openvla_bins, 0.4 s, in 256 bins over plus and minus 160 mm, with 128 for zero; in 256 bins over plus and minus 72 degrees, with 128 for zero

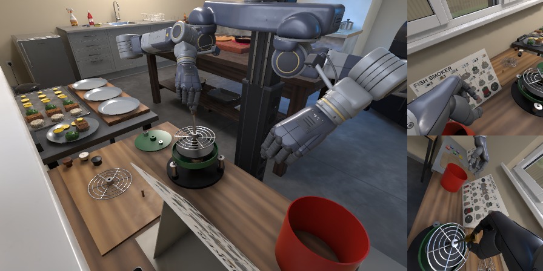R -38 -89 700, -7 85 52, 21 53 -82, 5, tips 16 33 124, 16 61 126, 7 45 63, -10 43 57, -22 42 52. L 156 37 483, -19 58 79, 86 -28 41, 9, tips 15 -30 124, 15 -64 126, 6 -44 74, -10 -40 66, -21 -39 60. Base. Camera 582, 0 -83 -56

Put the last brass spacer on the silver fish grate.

128 135 132 132 138 111 0 128 128 128 128 128 128 128 128 128 128 128 128 128 128 128 128 128 128 128 128 128 24 128 128 128 128 128 128 128 128 128 128 128 128 128 128 128 128 128 128
